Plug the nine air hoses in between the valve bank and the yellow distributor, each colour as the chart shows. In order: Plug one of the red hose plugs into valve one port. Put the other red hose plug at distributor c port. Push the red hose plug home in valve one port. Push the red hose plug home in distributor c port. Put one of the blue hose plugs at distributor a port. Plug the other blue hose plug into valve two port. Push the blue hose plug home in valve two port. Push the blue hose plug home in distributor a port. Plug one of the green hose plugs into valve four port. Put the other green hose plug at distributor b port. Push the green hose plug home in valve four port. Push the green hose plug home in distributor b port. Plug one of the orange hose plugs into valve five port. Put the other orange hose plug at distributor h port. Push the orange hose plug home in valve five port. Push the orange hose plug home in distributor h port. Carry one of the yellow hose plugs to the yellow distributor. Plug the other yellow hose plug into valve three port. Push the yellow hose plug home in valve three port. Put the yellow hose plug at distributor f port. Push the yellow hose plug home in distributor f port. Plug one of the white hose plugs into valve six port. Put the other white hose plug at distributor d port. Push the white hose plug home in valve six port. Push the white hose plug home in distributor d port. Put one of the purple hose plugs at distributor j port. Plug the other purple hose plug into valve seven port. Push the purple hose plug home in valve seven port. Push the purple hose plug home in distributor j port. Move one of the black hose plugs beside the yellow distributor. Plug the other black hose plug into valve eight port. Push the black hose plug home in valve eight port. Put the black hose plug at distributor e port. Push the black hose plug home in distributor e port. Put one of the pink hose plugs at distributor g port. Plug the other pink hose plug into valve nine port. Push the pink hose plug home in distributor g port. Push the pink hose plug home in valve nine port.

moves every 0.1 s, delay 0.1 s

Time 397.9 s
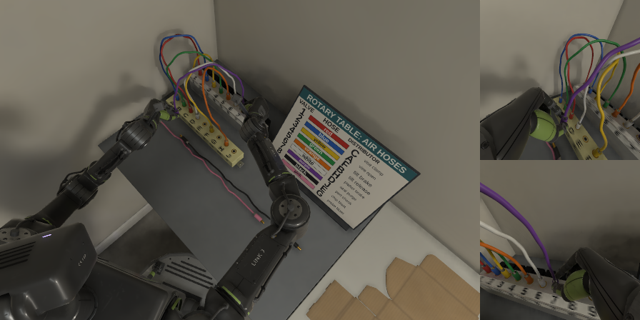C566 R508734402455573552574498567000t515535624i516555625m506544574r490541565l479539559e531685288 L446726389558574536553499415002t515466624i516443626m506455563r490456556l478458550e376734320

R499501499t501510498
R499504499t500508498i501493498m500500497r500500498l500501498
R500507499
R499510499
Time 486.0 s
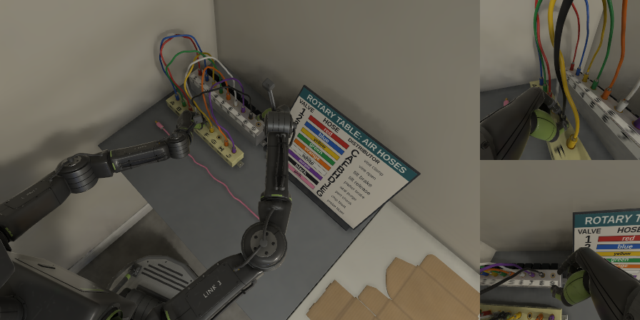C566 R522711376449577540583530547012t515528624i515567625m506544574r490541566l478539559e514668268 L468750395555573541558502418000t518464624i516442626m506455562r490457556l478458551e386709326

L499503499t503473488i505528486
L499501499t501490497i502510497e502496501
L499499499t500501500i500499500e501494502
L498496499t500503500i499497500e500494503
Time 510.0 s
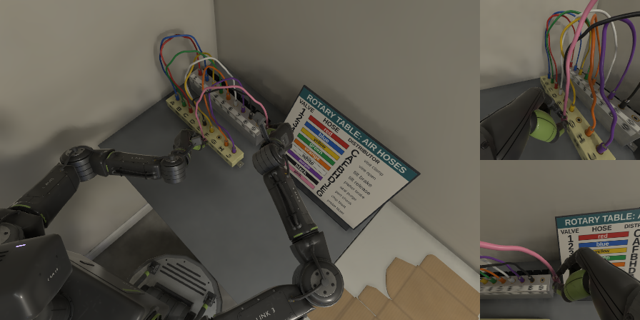C566 R526712365460574554585508552001t513535624i520558625m507545562r490543556l478542551e542679251 L471738369555574537556500417000t518464623i516442624m507455562r490457555l478458551e384715336

R512496504499486504500t504520493i500479491 L507505509500499500500e508497500
R512496504499486503500t507523491i501476489 L507504509
R511497504499485503500t508520493i501480491 L507504508500499500500
R510498503499487503500t508517494i500483492 L505504507
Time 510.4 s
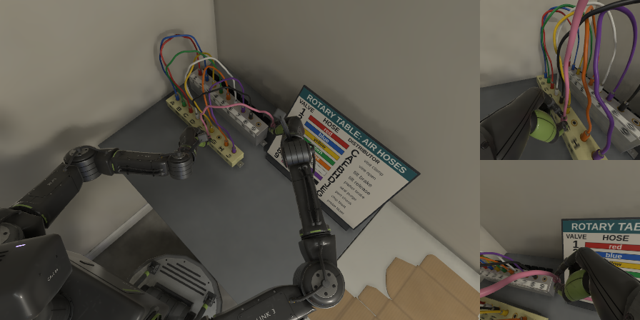C566 R531710367445572542571513569001t511535624i517557625m507545562r490543556l478542551e541678252 L475741374555575538557500418000t515464623i516442624m507455562r490457555l478458551e387714336

R506497502500490502500i502483493 L504502505500499499500
R502498500500494501500 L501501503
hold
hold
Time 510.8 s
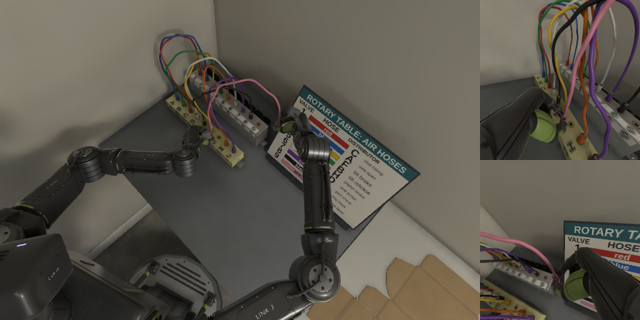C566 R533710367440571536563515576002t516534624i516558625m507545562r490543556l478542551e540680254 L476742375555574538558500418000t514464623i516442624m507455562r490457555l478458551e388715335

hold
Rt501518493
R498498500
L500499501
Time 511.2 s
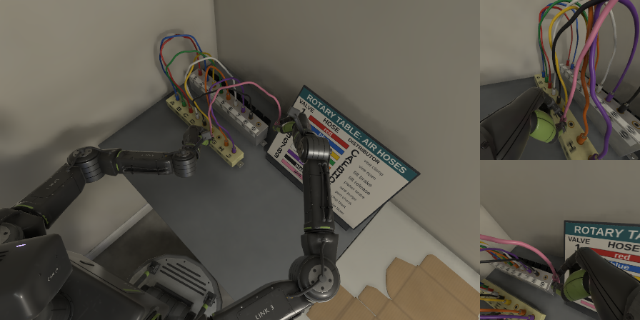C566 R533710367440571536564515576002t516534624i516558625m507545562r490543556l478542551e540680254 L476742375555574538558500418000t513464623i516442624m507455562r490457555l478458551e388715335

L505500505499500500500
L511501508498500500500
R499499499 L513502509497500501500t507469485
L511502508497500501500
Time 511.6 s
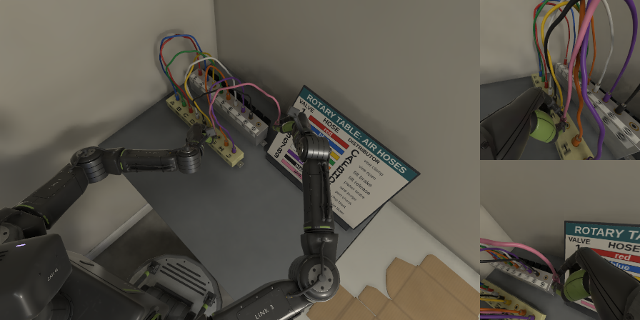C566 R533710367440571536564515576002t516534624i516558625m507545562r490543556l478542551e540680254 L481743379554576536558498418000t513464623i516442624m507455562r490457555l478458551e393714334

L506500505
L502499503
hold
hold
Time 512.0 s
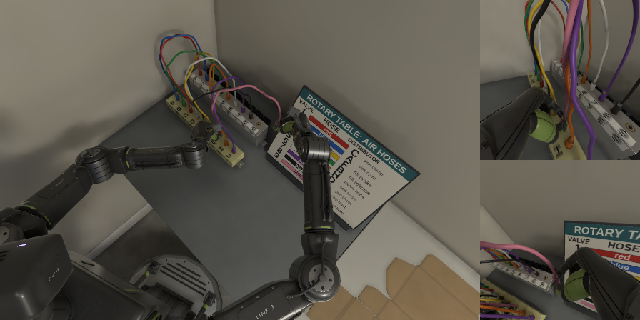C566 R533710367440571536564515576002t516534624i516558625m507545562r490543556l478542551e540680254 L483744380554577535558497418000t514464623i516443624m507455562r490457555l478458551e395713334

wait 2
Li506530483
Lt505476490i505523489
Lt504484494i503516493m500499499r500499499l500499499
Lt504488496i502513495r500500499
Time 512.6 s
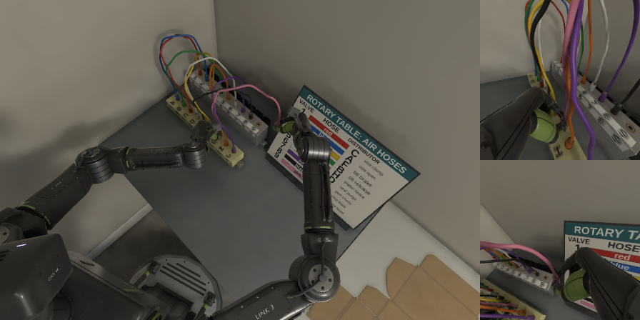C566 R533710367440571536564515576002t516534624i516558625m507545562r490543556l478542551e540680254 L483744380554577535558497418001t514465623i516442624m507455562r490456555l478458551e395713334

hold
Lt503486495m500500501r500500501l501500500
Lt502483494i503516494
Lt502482494i503517494l501501501
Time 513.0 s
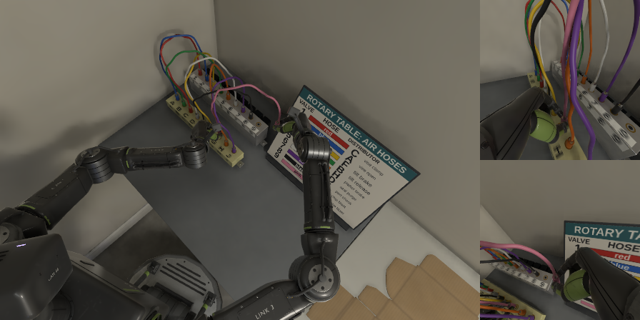C566 R533710367440571536564515576002t516534624i516558625m507545562r490543556l478542551e540680254 L483744380554577535558497418002t516465623i516442624m507455562r490456555l478458550e395713334

hold
Rt500518494 Lt502481493i503518492
Li503519492
Lt502480493
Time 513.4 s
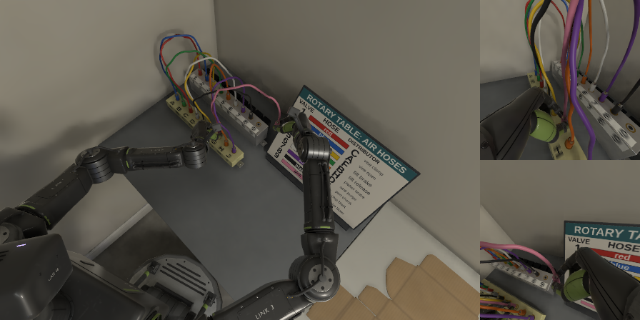C566 R533710367440571536564515576002t514534624i516558625m507545562r490543556l478542551e540680254 L483744380554577535558497418002t516465624i516442624m507455562r490456556l478458551e395713334

Lt502479492i504520491
hold
Lt502478491i504521491
Rt503518494 Lt502477491i504522490
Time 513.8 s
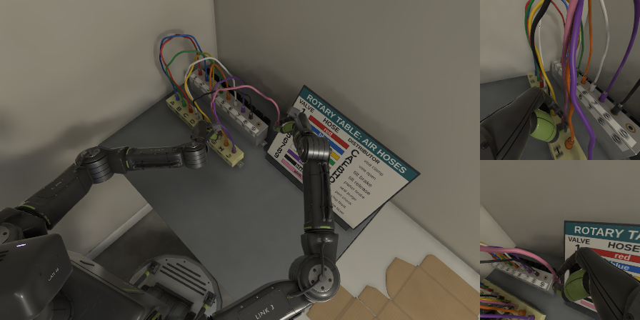C566 R533710367440571536564515576002t514534624i516558625m507545562r490543556l478542551e540680254 L483744380554577535558497418002t516465624i516442624m507455562r490456556l478458551e395713334

hold
Lt502476490i504523489
Lt502475490i503524489
Lt503475489i503525488
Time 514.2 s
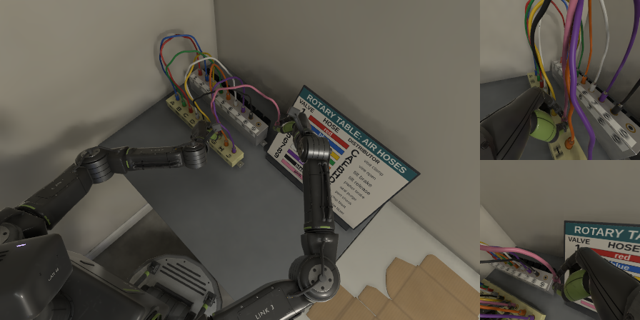C566 R533710367440571536564515576002t514534624i516558625m507545562r490543556l478542551e540680254 L483744380554577535558497418001t515465624i518442625m507454562r490456556l478458551e395713334

Lt504474489
Lt505474488i504526487
Lt505473488
Lt505472487i505527486
